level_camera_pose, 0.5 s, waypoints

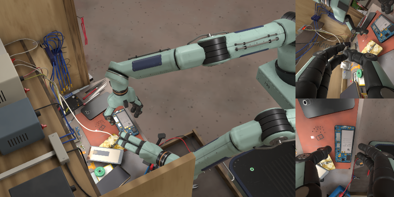R -144 1592 1103, 0 100 0, 89 0 46, 78, tips 0 -51 177, 15 49 178, -15 50 178. L -138 1499 935, -81 15 56, 37 89 29, 0, tips 0 8 174, 15 -8 178, -15 0 175. Camera 1650, -2 80 60, 100 3 0
R464898526500600500589500546078t500500500i500500500m500500500 L466875484419515556537589529000t500500500i500500500m500500500

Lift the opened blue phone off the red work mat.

R463903526500600500589500546078 Lt500475486i500528484m500517490
